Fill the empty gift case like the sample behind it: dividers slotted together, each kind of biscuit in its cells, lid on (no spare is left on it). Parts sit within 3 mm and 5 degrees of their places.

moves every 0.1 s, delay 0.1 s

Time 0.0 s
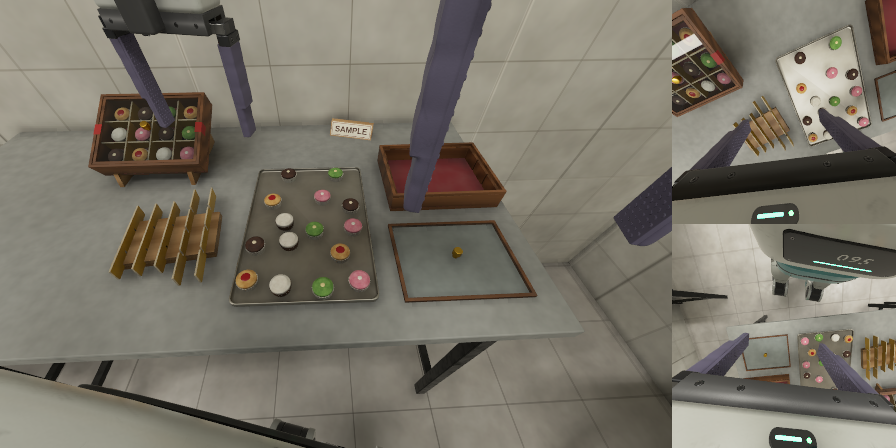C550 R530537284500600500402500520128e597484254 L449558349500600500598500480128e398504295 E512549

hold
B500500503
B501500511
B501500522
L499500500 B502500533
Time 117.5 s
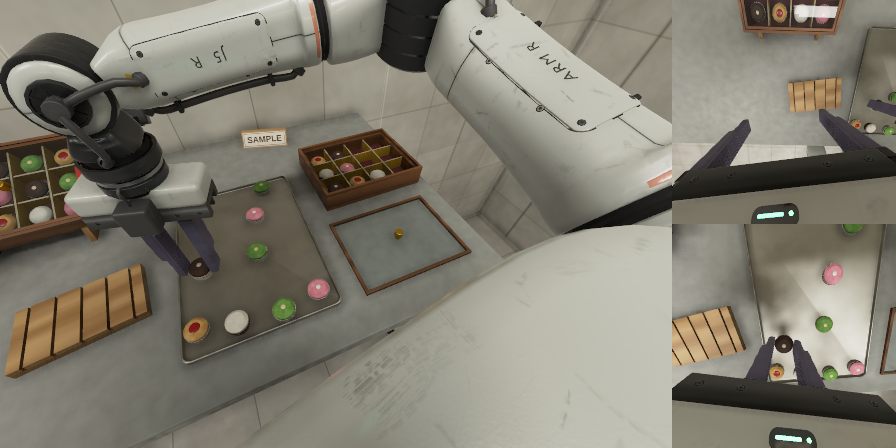C550 R448592309500600500599500516034e521516329 L382558279500600500583500555128e383504205 E467549

R542490545
R543491546
R543493545
R542494546
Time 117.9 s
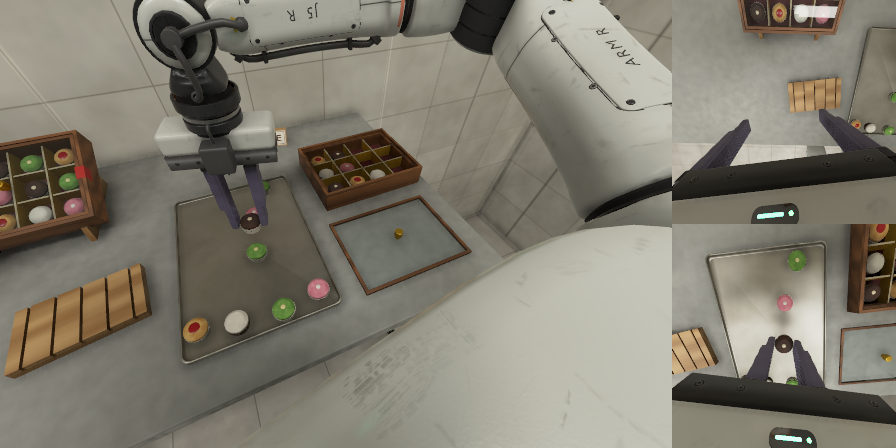C550 R466587328499600500599501516034e541515335 L382558279500600500583500555128e383504205 E467549

R542496546
R542498546
R543499546e533504498
R543501546e529504497
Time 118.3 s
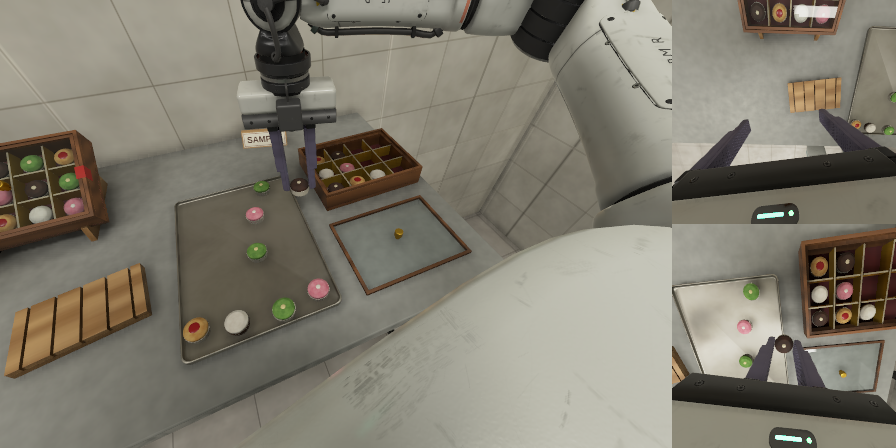C550 R485585349500600500599500516034e559518336 L382558279500600500583500555128e383504205 E467549

R542503546e526507497
R542505546e522509497
R541506545e517507497
R536508539
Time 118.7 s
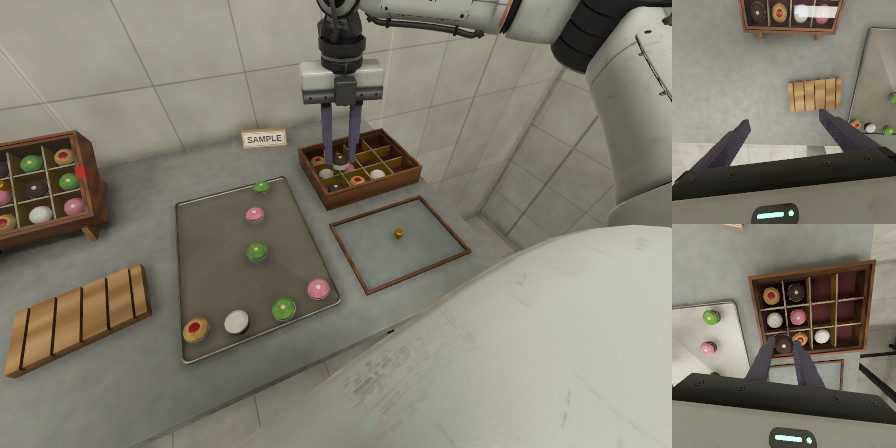C550 R503586369500600499599500516034e570521335 L382558279500600500583500555128e383504205 E467549

R529509532
R519508521
R509506511
R503503504
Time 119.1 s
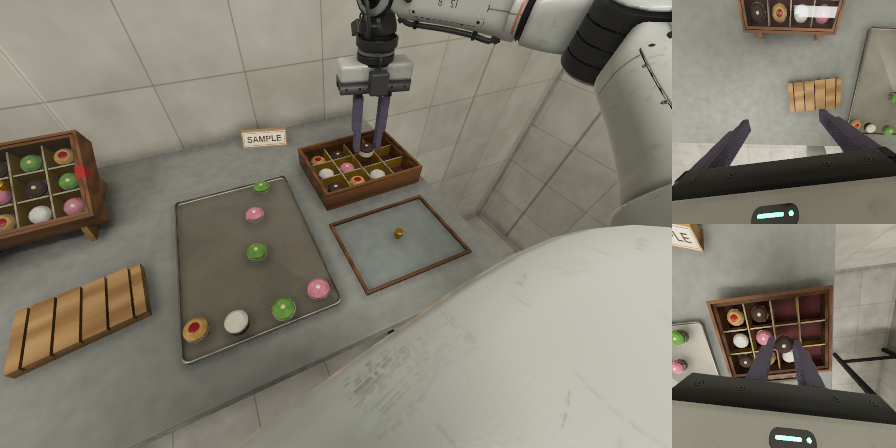C550 R516590383500600499599500516034e574524335 L382558279500600500583500555128e383504205 E467549

hold
hold
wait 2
R500502500
R500506500
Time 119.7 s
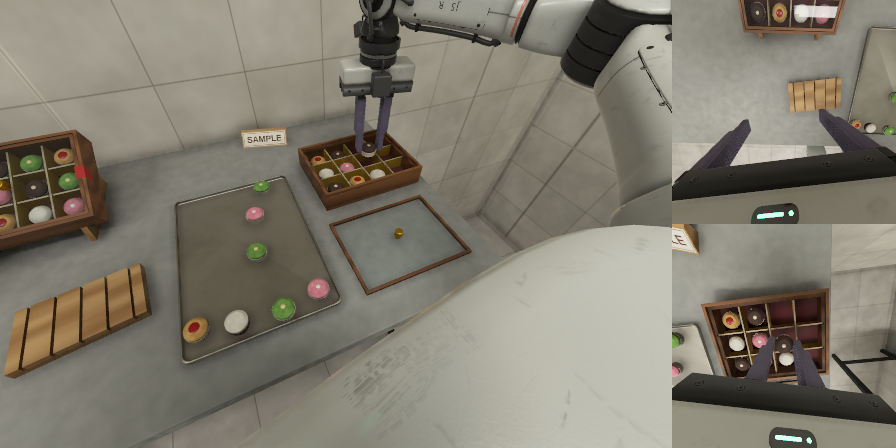C550 R517591384500600500599500516034e574524335 L382558279500600500583500555128e383504205 E467549

R500511499
R500514499500499501500
R500511500
R501507500500500500510
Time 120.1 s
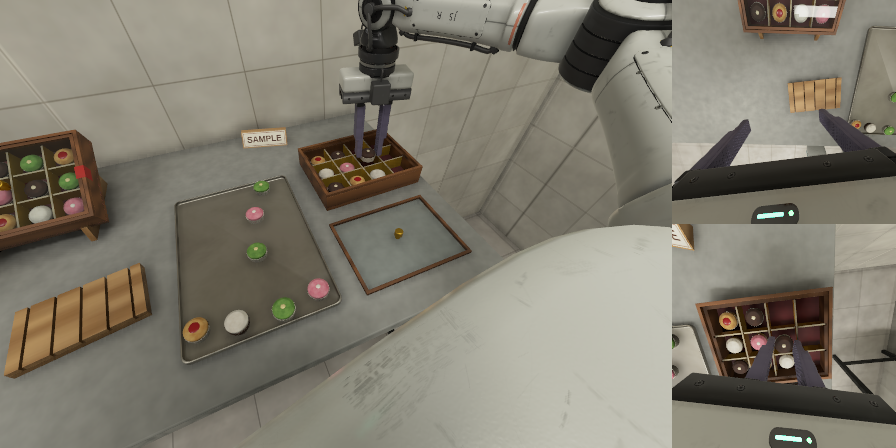C550 R517595384500600500599500516034e575526335 L382558279500600500583500555128e383504205 E467549

R500504500
R500502500
hold
hold
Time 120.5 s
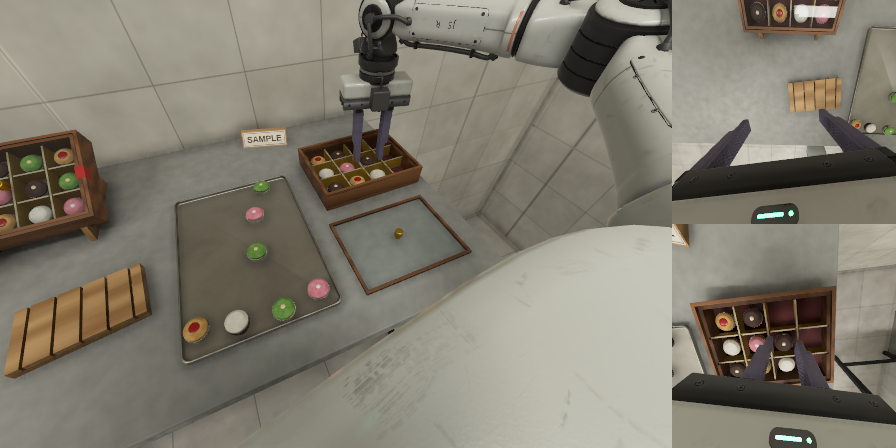C550 R517597384500600500599500516044e575527335 L382558279500600500583500555128e383504205 E467549

R500500500500500500497
hold
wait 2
R500500500500500500497
hold
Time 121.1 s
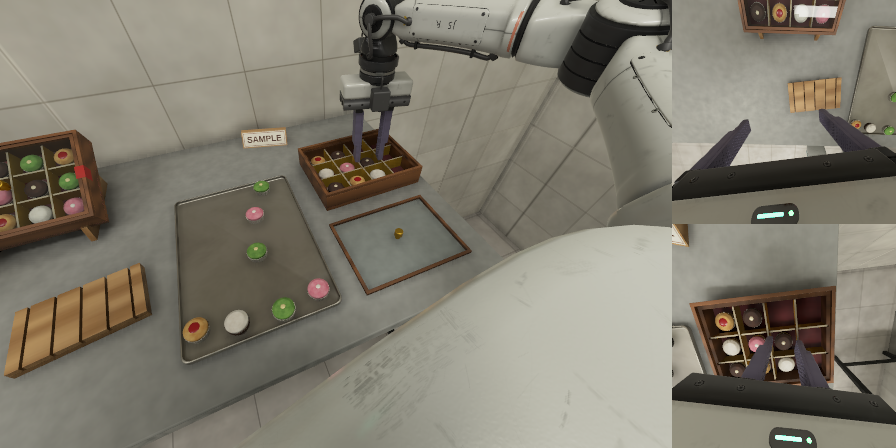C550 R517597384500600500599500516041e575527335 L382558279500600500583500555128e383504205 E467549

R500500500500500500497
hold
hold
R499495500
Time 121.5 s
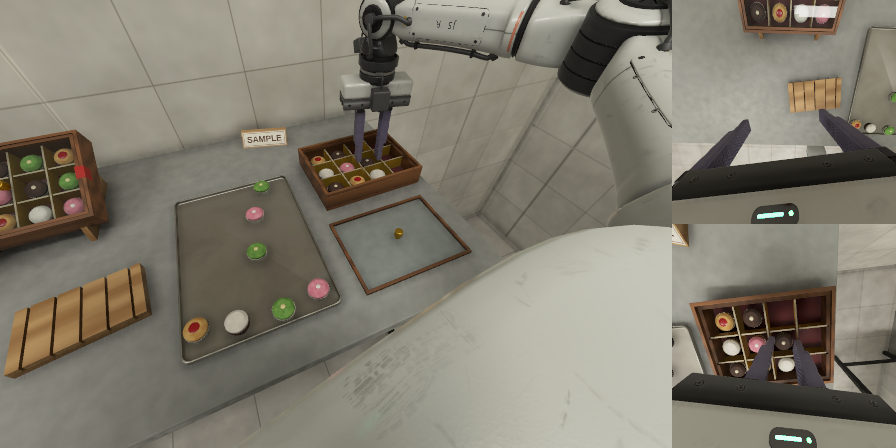C550 R517597384500600500599500516035e575527335 L382558279500600500583500555128e383504205 E467549

R496490499500500500506
R485486495
R474484491
R459486486
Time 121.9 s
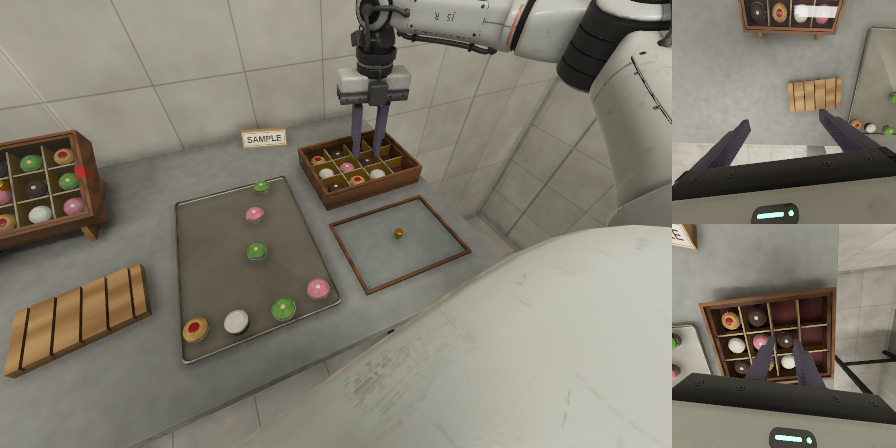C550 R514593383500600500599500516035e573525335 L382558279500600500583500555128e383504205 E467549

R448490483
R443495480e458492504
R442498480e455493502
R442501480
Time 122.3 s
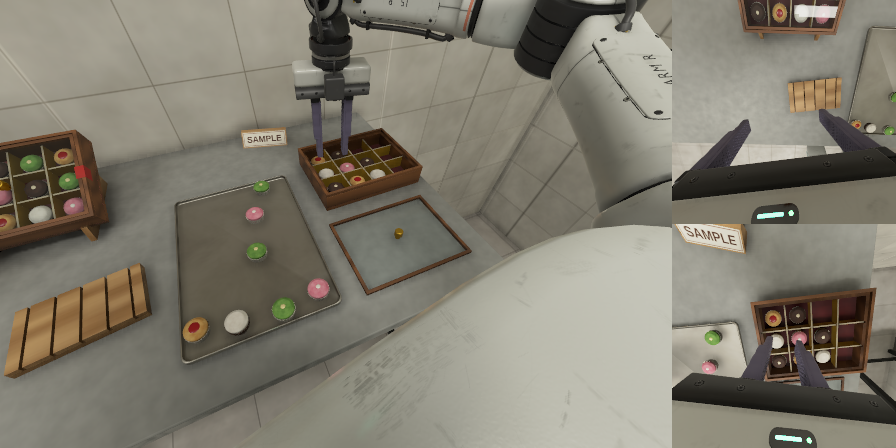C550 R494589376500600500599500516041e558522337 L382558279500600500583500555128e383504205 E467549

R442504480
R446507482
R452508484
R466508488
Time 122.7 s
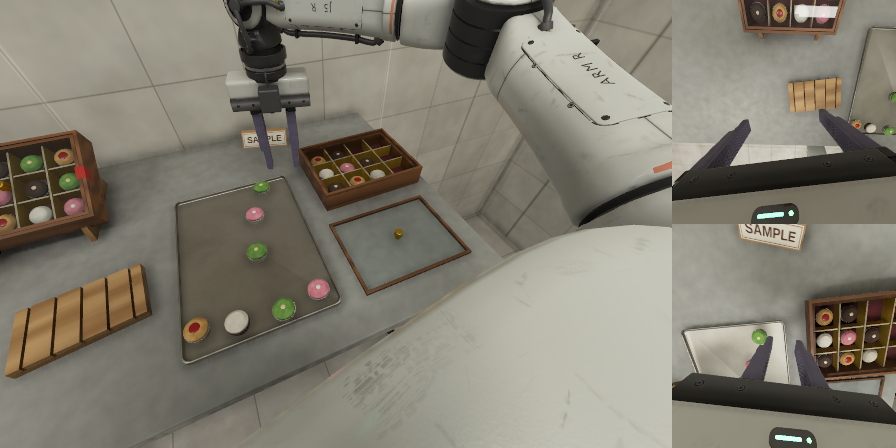C550 R469590367500600500599500516041e537522336 L382558279500600500583500555128e383504205 E467549

R480505493
R491502498
hold
R500500500
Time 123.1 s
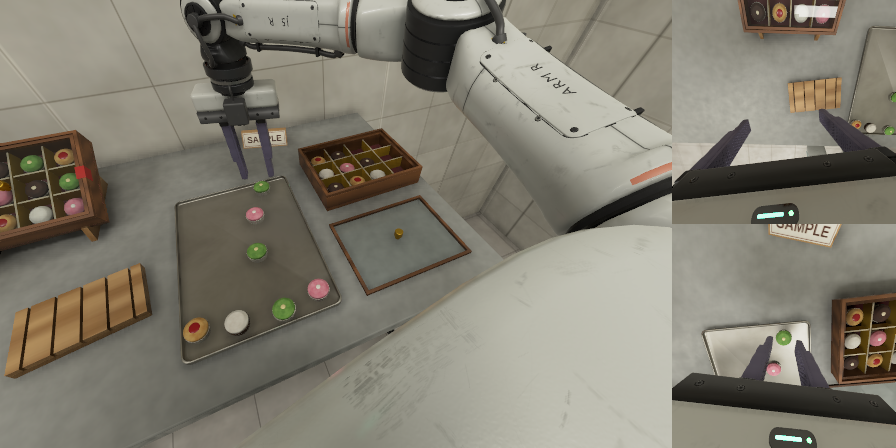C550 R458593364500600500599500516041e527524334 L382558279500600500583500555128e383504205 E467549

hold
hold
hold
hold
R500504500
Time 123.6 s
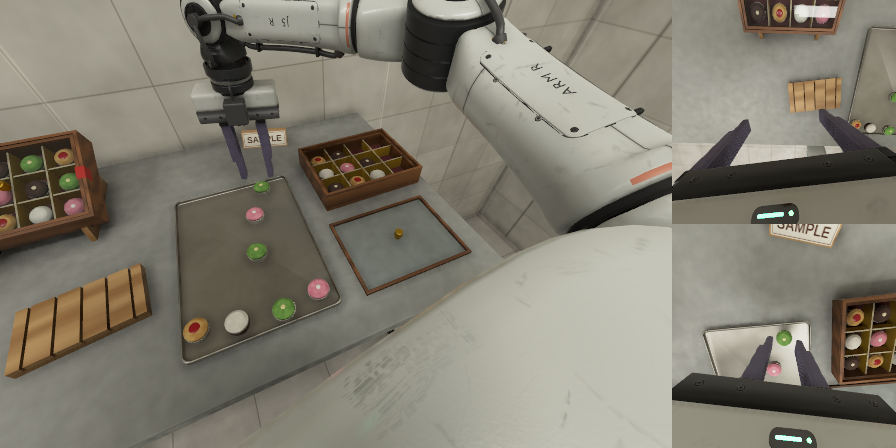C550 R458593364500600500599500516041e527524334 L382558279500600500583500555128e383504205 E467549

R500508500
R500515500499500500500
R500519500499500500497
R500517500
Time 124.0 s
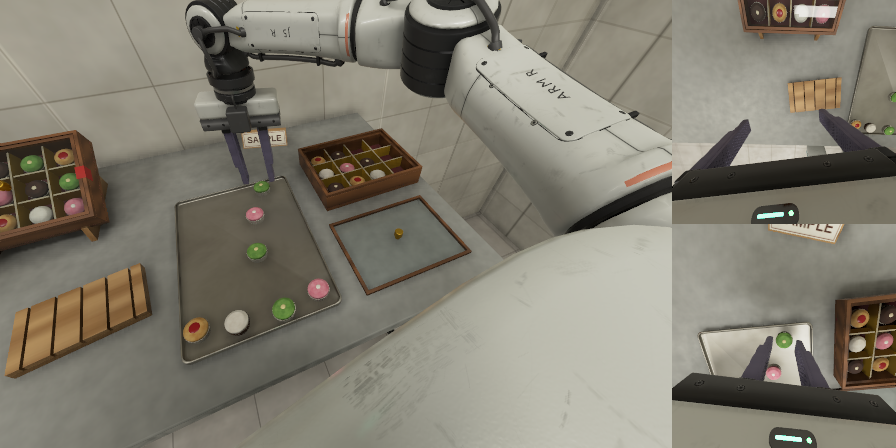C550 R458597364500600499599500516041e527526334 L382558279500600500583500555128e383504205 E467549

R500510500
R501505500
R501502500500500500497
hold
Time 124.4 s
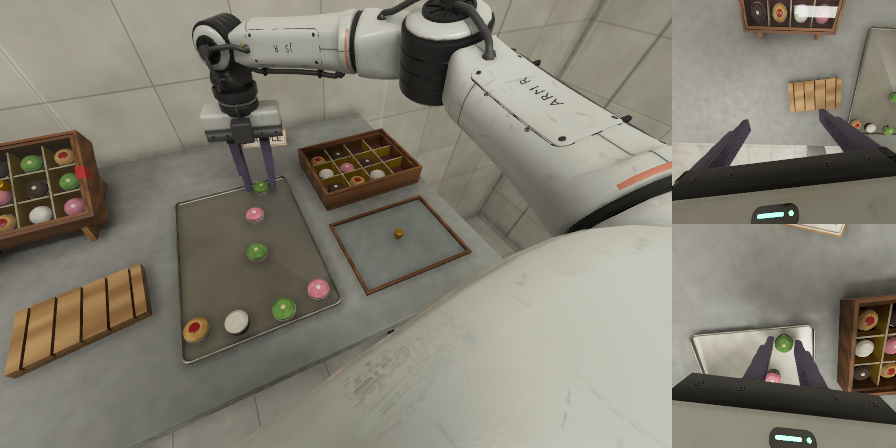C550 R458601364500600499599500516035e527528335 L382558279500600500583500555128e383504205 E467549

R500500500500500500497
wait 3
R500495500
R501489500
R505480503
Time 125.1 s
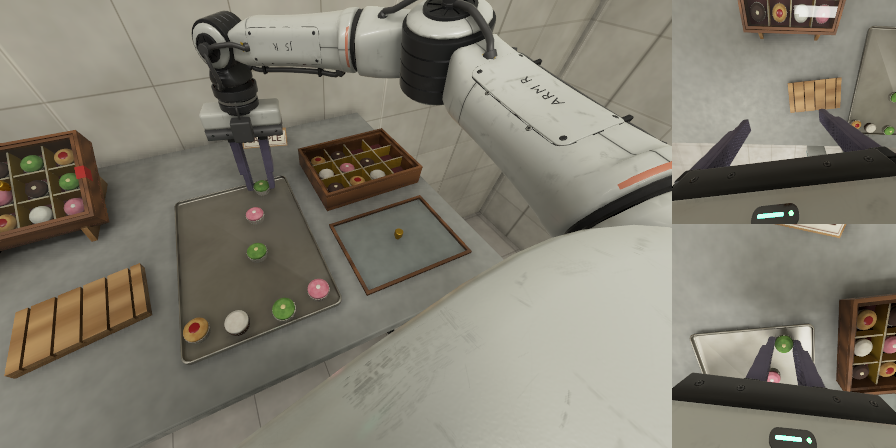C550 R458600364500600499599500516034e528528335 L382558279500600500583500555128e383504205 E467549

R512474508
R524473515
R536476521
R544483526
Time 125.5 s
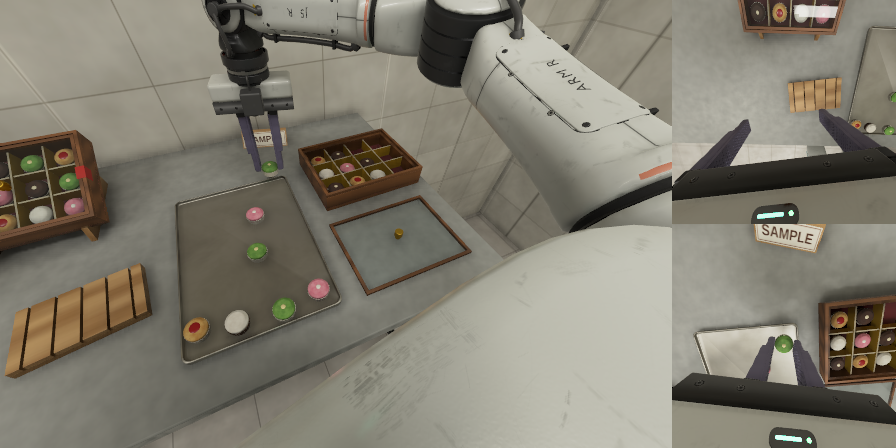C550 R466589368500600499599500516034e532523335 L382558279500600500583500555128e383504205 E467549

R548490528
R550496530
R551499530e531499501
R551502530501500499500
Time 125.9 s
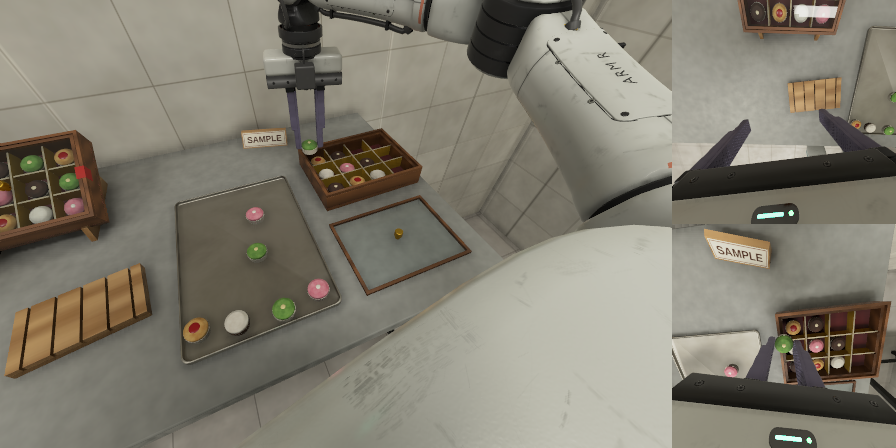C550 R487586381500600499599501516034e547522338 L382558279500600500583500555128e383504205 E467549

R549505529
R543508526
R535510521
R522509513
